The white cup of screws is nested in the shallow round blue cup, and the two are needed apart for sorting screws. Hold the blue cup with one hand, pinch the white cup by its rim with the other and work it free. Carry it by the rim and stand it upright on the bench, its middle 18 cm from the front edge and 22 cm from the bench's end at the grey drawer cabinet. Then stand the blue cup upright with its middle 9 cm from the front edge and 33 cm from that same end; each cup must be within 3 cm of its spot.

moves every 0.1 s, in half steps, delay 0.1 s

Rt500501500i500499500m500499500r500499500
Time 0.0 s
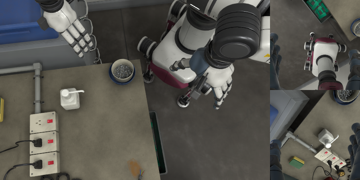C571 R451655347500600500580500441126t500425645i523574647m500574647r477574647e444602427 L546640304500600500419500559126t500576645i523426647m500426647r477426647e624590291

R504504501t500509500i500491500m500491500r500491500 L497504504499504504500
R510510502t500512500i500488500m500488500r500488500 L492512509498510508500
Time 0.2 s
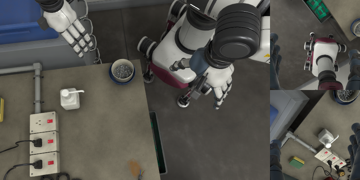C571 R452655347500600500580500441126t500427645i523571647m500571647r477571647e444602427 L546640304499600500420499560126t500576645i523426647m500426647r477426647e624590291

R514516503t500511500i500489500m500489500r500489500 L485524513495518513500
R514518501498500500500t500509499i500490499m500490499r500490499 L478532518494524519500
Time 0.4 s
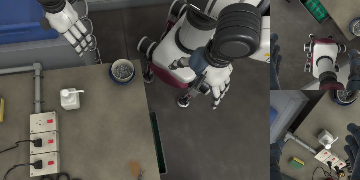C571 R453657348500600500580500441109t500435646i523562647m500562647r477562647e444602427 L544643305495600498424497565126t500576645i523426647m500426647r477426647e625591291

R516520501t500507499i500489499m500489499r500489499 L475536523494528521500
R520522504498500498500t500506500i500489500m500489500r500489500 L474538525493530523500
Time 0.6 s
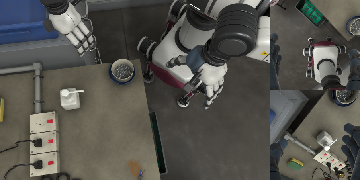C571 R455659348500600499580500441099t500439645i523556647m500556647r477556647e443602427 L541646307487599497431493572126t500576645i523426647m500426647r477426647e626593290

R522526502498500498500t500506500i500488500m500488500r500488500 L474538525493532525500e512530482
R524530503498500498500t500507500i500487500m500487500r500487500 L474538525493532525500
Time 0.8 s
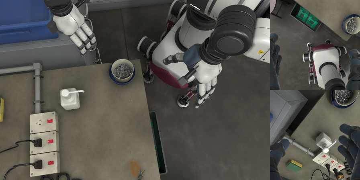C571 R457662348501600499580499441090t500442645i523550647m500550647r477550647e443603427 L538651310478597496441490580126t500576645i523426647m500426647r477426647e627595288

R526532503t500508500i500488500m500488500r500488500 L475540523493530525500
R527534506498500498500t500509500i500488500m500488500r500488500 L475540523493530525500
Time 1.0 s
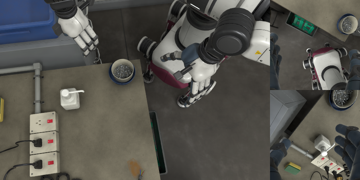C571 R460665349501600498580498441078t500446645i523542646m500542646r477542646e443604427 L535655313469595496451488586126t500576645i523426647m500426647r477426647e627598286

R528534504496500497500t500510499i500488500m500488500r500488500 L473540523493532525500
R528534504t500510500i500488500m500488500r500488500 L473540523495532524500
